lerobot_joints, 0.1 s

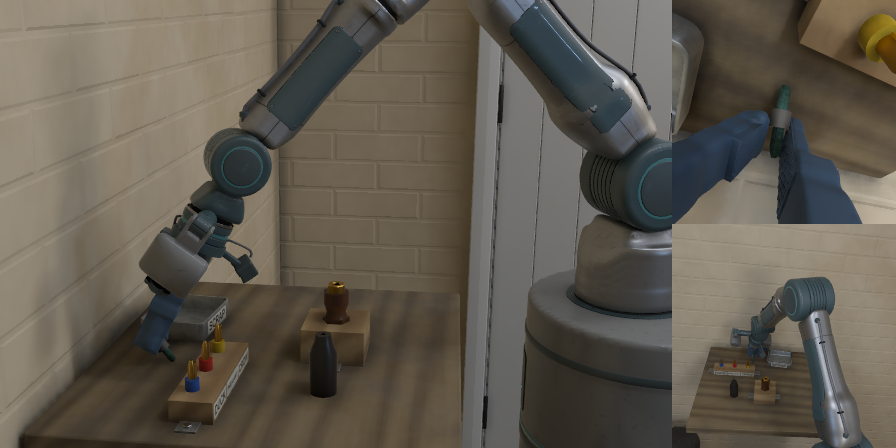R joints -41 37 100 -1 15 16, 540 445 33, 35 30 -89, -46 88 12, 14. Torso joints 126. Camera -118 1258 449, 43 -87 -25, -90 -44 0
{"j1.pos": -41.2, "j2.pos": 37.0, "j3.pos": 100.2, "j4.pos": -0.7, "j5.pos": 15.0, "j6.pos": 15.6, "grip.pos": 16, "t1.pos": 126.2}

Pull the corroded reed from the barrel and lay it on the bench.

{"j1.pos": -41.0, "j2.pos": 38.8, "j3.pos": 99.1, "j4.pos": 0.4, "j5.pos": 14.4, "j6.pos": 15.0, "grip.pos": 9, "t1.pos": 126.0}
